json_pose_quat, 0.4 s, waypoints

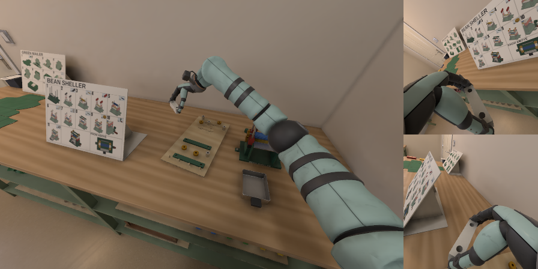R 674 -52 219, -13 48 -87, 97 25 0, 72, tips 13 -1 105, 19 85 106, 6 82 105. L 440 437 237, 8 3 -100, -94 -34 -9, 71, tips 13 3 105, 20 -81 105, 5 -81 105. Base. Camera 174 -21 476, 75 -22 -63, -24 -97 4
{"right": {"position": [0.674, -0.052, 0.219], "rotation": [0.205, -0.591, -0.764, -0.159], "gripper": 0.072, "thumb": [0.013, -0.001, 0.105], "index": [0.019, 0.085, 0.106], "middle": [0.006, 0.082, 0.105]}, "left": {"position": [0.440, 0.437, 0.237], "rotation": [0.036, -0.819, 0.572, -0.025], "gripper": 0.071, "thumb": [0.013, 0.003, 0.105], "index": [0.020, -0.081, 0.105], "middle": [0.005, -0.081, 0.105]}, "base": [0.000, 0.000, 0.000]}

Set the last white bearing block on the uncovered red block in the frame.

{"right": {"gripper": 0.057, "thumb": [0.014, 0.019, 0.106], "index": [0.018, 0.077, 0.108], "middle": [0.006, 0.071, 0.105]}, "left": {"position": [0.440, 0.436, 0.237], "gripper": 0.056, "thumb": [0.013, -0.015, 0.106], "index": [0.020, -0.071, 0.106], "middle": [0.005, -0.072, 0.105]}, "base": [0.000, 0.000, -0.011]}
